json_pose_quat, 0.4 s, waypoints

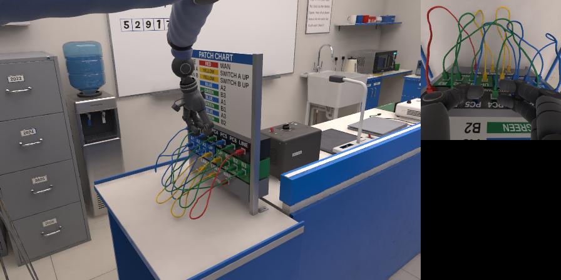R 819 -120 1086, 28 3 -96, 4 100 4, 24, tips 0 -24 158, 15 22 160, -15 23 160. Base. Camera 182 -1051 1464, 55 76 -34, 80 -59 -2
{"arm": {"position": [0.819, -0.120, 1.086], "rotation": [0.142, 0.023, 0.989, 0.018], "gripper": 0.024, "thumb": [0.000, -0.024, 0.158], "index": [0.015, 0.022, 0.160], "middle": [-0.015, 0.023, 0.160]}, "base": [0.000, 0.000, 0.000]}

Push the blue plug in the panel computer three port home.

{"arm": {"position": [0.841, -0.049, 1.076], "rotation": [0.140, 0.022, 0.990, 0.020], "thumb": [0.000, -0.025, 0.158]}}
